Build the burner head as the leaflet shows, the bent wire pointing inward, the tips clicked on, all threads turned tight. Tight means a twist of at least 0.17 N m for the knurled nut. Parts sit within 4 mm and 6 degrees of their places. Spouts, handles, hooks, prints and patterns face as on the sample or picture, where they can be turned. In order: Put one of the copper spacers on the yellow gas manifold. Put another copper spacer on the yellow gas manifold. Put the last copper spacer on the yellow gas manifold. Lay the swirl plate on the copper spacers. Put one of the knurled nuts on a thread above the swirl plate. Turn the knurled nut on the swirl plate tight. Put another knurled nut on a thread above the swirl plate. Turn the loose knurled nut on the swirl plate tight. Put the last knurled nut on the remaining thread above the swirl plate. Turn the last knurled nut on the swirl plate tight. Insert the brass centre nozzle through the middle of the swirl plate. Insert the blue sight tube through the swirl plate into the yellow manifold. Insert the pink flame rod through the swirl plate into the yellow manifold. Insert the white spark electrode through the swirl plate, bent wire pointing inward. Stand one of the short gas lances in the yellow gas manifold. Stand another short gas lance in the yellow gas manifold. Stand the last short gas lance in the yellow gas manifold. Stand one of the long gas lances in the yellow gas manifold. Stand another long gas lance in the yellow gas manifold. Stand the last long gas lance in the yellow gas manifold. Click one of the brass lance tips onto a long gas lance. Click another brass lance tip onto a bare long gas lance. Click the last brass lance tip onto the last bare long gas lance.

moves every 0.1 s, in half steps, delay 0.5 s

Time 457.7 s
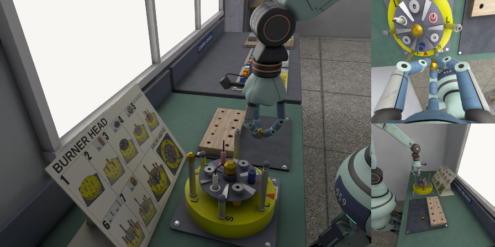C531 R547594389500600501580499560012t500487645i512507646m488508645e622487394

R500512492t500526482i466481469
R499504499500498500500
hold
R500500500
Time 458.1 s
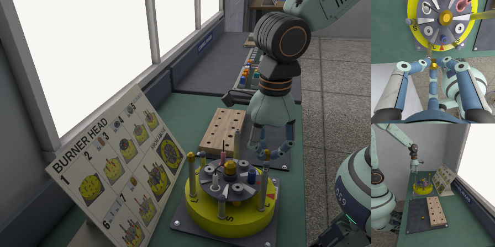C531 R546597372500600500579500562012t500487645i512507646m488508645e618488393

R500502500499500499500
R499506499499500496500
R497512500
R497514500
